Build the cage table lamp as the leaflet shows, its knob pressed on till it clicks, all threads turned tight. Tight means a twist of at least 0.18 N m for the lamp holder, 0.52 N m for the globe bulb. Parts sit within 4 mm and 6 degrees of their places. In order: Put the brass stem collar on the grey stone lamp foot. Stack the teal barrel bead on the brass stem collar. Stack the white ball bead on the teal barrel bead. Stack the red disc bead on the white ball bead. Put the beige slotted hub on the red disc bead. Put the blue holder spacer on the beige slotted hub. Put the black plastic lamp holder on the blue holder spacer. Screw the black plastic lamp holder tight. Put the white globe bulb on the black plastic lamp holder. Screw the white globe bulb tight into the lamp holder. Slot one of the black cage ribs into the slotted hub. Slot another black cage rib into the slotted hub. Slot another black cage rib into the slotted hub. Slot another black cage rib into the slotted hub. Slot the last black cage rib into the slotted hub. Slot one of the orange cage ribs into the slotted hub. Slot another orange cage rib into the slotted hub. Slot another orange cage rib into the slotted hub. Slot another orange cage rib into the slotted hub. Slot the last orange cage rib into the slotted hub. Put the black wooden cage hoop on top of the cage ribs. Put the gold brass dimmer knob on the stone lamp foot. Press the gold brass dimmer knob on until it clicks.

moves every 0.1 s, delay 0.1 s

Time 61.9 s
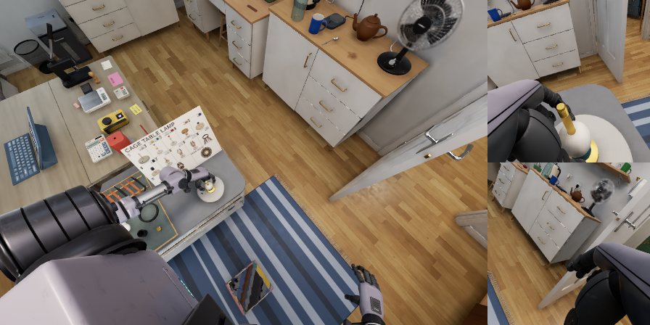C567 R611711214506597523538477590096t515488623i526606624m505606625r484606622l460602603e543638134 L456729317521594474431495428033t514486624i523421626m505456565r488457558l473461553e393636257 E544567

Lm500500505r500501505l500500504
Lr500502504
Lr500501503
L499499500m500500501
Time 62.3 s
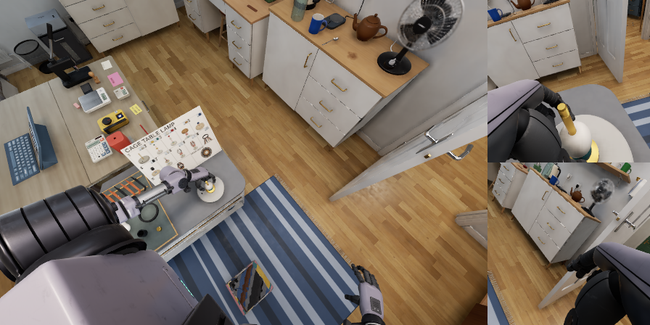C567 R611711214506597523538477590096t515488623i526606624m505606625r484606622l460602603e543638134 L456729317521594474431495428033t515486624i523421626m505457573r489459564l473462559e393636257 E544567

L497490502
L494480505500501500500t500499500i500501500
L485473507500505503500
L476471505501510506500
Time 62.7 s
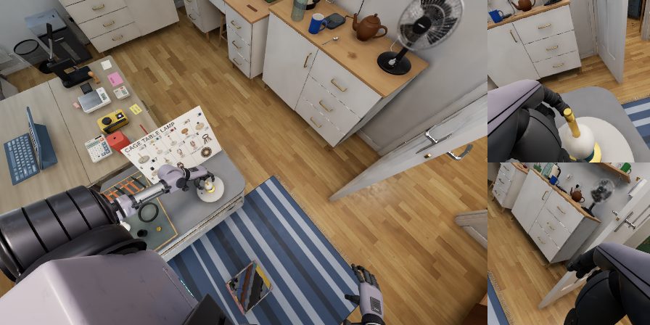C567 R611711214506597523538477590096t515488623i526606624m505606625r484606622l460602603e543638134 L455725318521594474431495428032t515486624i523421626m505457574r489459566l473462559e389633258 E544567

L466474496501518509500
L460481484501526511500
L459488473501531510500
L462494465500531508500
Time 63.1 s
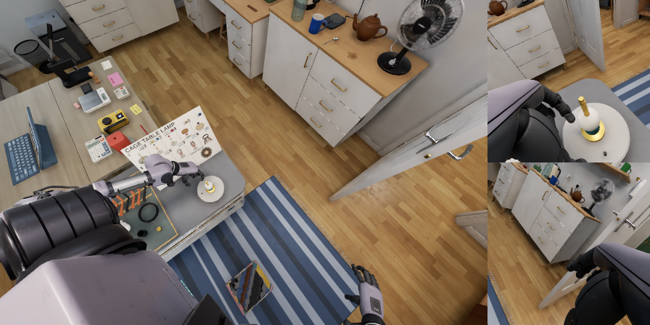C567 R611711214505597523538477590096t515488623i526606624m505606625r484606622l460602603e543638134 L441714316502596473416487448031t515485624i523422626m505457574r489459566l473462559e375617268 E544567

L463499459499532507500
L464502457499532506500
L466503456497531505500
L467504455496531504500
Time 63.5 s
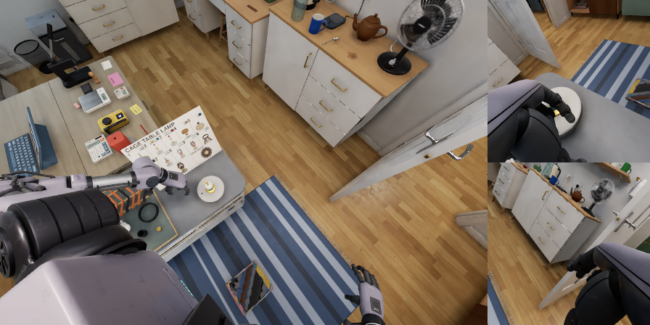C567 R611711214506597523538477590096t515488623i526606624m505606625r484606622l460602603e543638134 L424713300480595478403477490031t515485624i523422626m505457574r489459566l473462559e368604272 E544567

L468505455495530503500
L468506454494530503500
L468506454494530503500
L468507454494529502500
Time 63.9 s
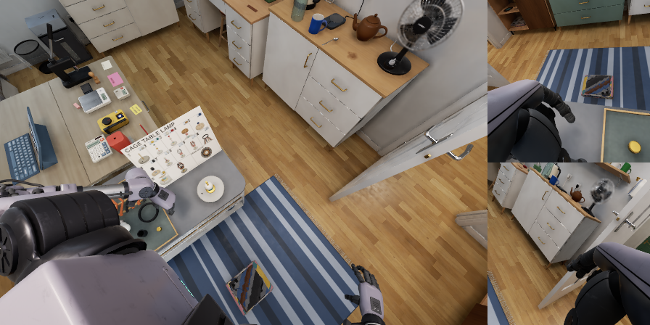C567 R611711214506597523538477590096t515488623i526606624m505606625r484606622l460602603e543638134 L410715281466593484410473535031t515485624i523422626m505457574r489459566l473462559e365602265 E544567

L469508454493528501500
L468509454492528501500
L468509454492529501500
L468510454492530501500
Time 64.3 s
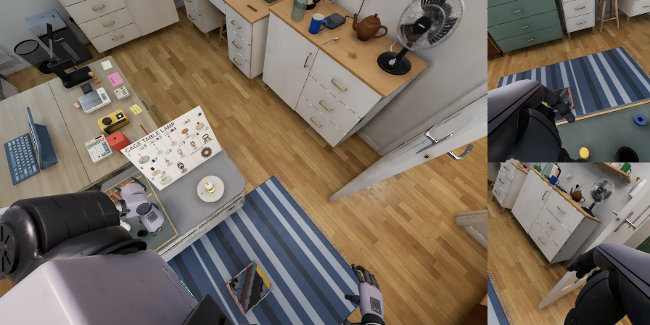C567 R611711214506597523538477590096t515488623i526606624m505606625r484606622l460602603e543638134 L396717261460591492433477571031t515485624i523422626m505457574r489459566l473462559e367606249 E544567

L467512453492530500500
L468514455492530500500
L466516456493532499500
L467518458493533498500
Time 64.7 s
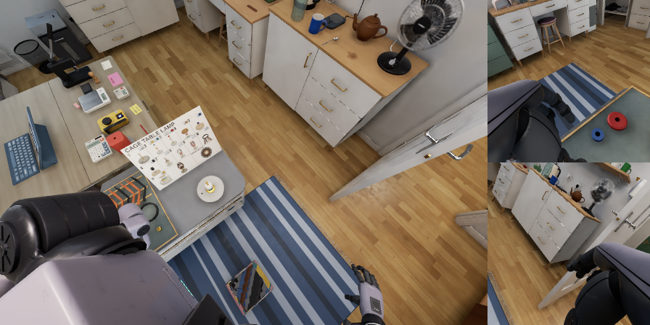C567 R611711214506597523538477590096t515488623i526606624m505606625r484606622l460602603e543638134 L382722243458591500471487595031t515485624i523422626m505457574r489459566l473462559e374611228 E544567

L469519463494531497500
L473521469495529497500
L479522479497522497500
L487520490498513498500
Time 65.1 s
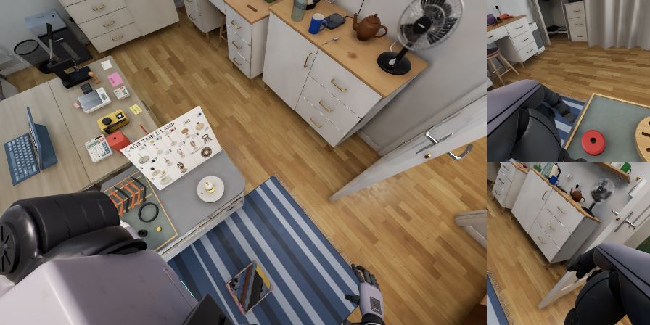C567 R611711214506597523538477590096t515488623i526606624m505606625r484606622l460602603e543638134 L369730228465593509515496599031t515485624i523422626m505457574r489459566l473462559e384615214 E544567

L494512497
L499505498500502500500
hold
hold
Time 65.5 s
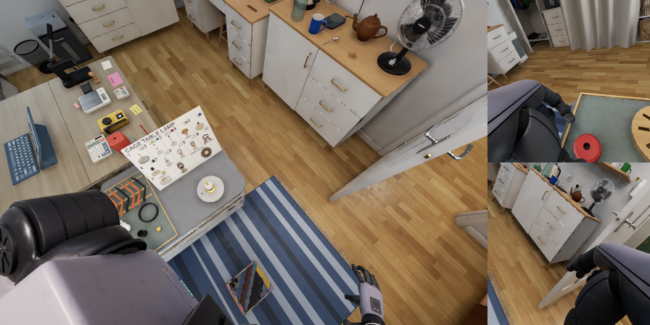C567 R611711214506597523538477590096t515488623i526606624m505606625r484606622l460602603e543638134 L365736225468594512527497596031t515485624i523422626m505457574r489459566l473462559e387618213 E544567

L498508502
L496516502500499500500
L495519502
L495517502
